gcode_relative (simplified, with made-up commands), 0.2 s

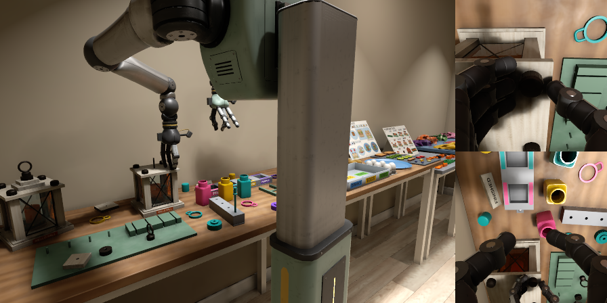R 478 -199 324, -1 0 -100, -100 7 1, 29, tips 0 -24 145, 23 102 129, 0 23 146, -23 101 131. L 506 34 188, 0 0 -100, -98 19 0, 30, tips 0 24 145, 23 -23 146, 0 -23 147, -23 -22 147. Base. Camera -416 543 426, 74 -65 -18, -66 -75 -2

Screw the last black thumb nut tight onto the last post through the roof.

T1 G91 G1 X0.0 Y0.0 Z0.0 A0.0 B0.0 C0.0 S29.8
T2 G91 G1 X0.0 Y0.0 Z0.0 A0.0 B0.0 C0.0 S21.9
T2 M100 (thumb) 0.0 -4.5 0.0
T2 M100 (index) 0.0 4.9 -0.3
T2 M100 (middle) 0.0 4.9 -0.1
T2 M100 (ring) 0.0 5.3 -0.1
